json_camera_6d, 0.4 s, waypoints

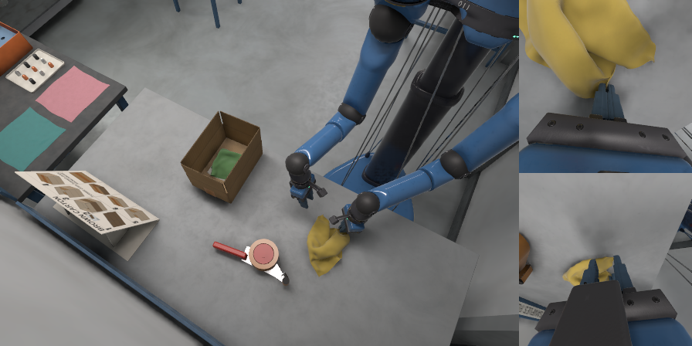R 176 103 1214, 25 59 77, 53 -75 40, 30. L 319 210 1239, -12 50 86, -9 -87 49, 3. Base. Camera 1239, -5 -43 -90
{"right": {"position": [0.176, 0.103, 1.214], "rotation": [-0.810, -0.309, 0.498, 0.531, -0.746, 0.402], "gripper": 0.030}, "left": {"position": [0.319, 0.210, 1.239], "rotation": [-0.989, 0.016, -0.148, -0.088, -0.866, 0.492], "gripper": 0.003}, "base": [0.000, 0.000, 0.000]}

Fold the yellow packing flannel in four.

{"right": {"position": [0.183, 0.109, 1.213], "rotation": [-0.810, -0.309, 0.498, 0.531, -0.746, 0.401], "gripper": 0.030}, "left": {"position": [0.324, 0.208, 1.229], "rotation": [-0.990, 0.001, -0.140, -0.070, -0.868, 0.492], "gripper": 0.006}, "base": [0.000, 0.000, 0.000]}
